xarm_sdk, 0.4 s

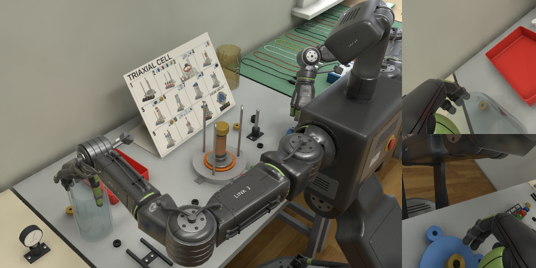R 250 -222 77, -2 -2 -100, -51 86 -1, 44, tips 15 17 124, 24 76 125, 6 76 125, -10 40 66, -21 39 60. L 467 512 150, -1 0 -100, -100 0 1, 96, tips 10 12 122, 22 -100 124, 4 -98 124, -13 -90 122, -28 -111 97. Base. Camera -288 909 965, 53 -59 -62, -74 -67 1
right.set_servo_cartesian([250.4, -221.9, 76.9, -179.6, -1.7, -149.6])
right.set_gripper_position(392)
right.move_thumb(15.1, 16.9, 123.8)
right.move_index(23.5, 76.2, 125.2)
right.move_middle(6.4, 76.2, 124.8)
right.move_ring(-9.9, 40.1, 66.2)
right.move_little(-21.5, 39.3, 59.5)
left.set_servo_cartesian([466.5, 512.1, 150.5, 179.6, 0.0, -90.0])
left.set_gripper_position(850)
left.move_thumb(10.1, 12.0, 122.1)
left.move_index(22.1, -99.7, 124.1)
left.move_middle(3.8, -98.1, 123.8)
left.move_ring(-13.2, -90.5, 122.2)
left.move_little(-28.2, -111.3, 97.0)
base.move(0.0, 0.0, 0.0)

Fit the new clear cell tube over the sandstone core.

right.set_servo_cartesian([250.5, -221.2, 77.1, -179.7, -1.7, -149.6])
right.set_gripper_position(393)
right.move_thumb(15.3, 16.7, 123.8)
right.move_index(23.5, 76.3, 125.2)
right.move_middle(6.4, 75.7, 125.0)
right.move_ring(-9.9, 40.1, 66.3)
right.move_little(-21.2, 39.3, 59.6)
left.set_servo_cartesian([465.3, 514.0, 181.9, 179.7, 0.0, -89.9])
left.set_gripper_position(719)
left.move_thumb(8.6, -5.2, 125.2)
left.move_index(21.0, -92.0, 125.5)
left.move_middle(4.3, -88.9, 123.9)
left.move_ring(-12.4, -81.0, 122.2)
left.move_little(-28.1, -111.4, 96.9)
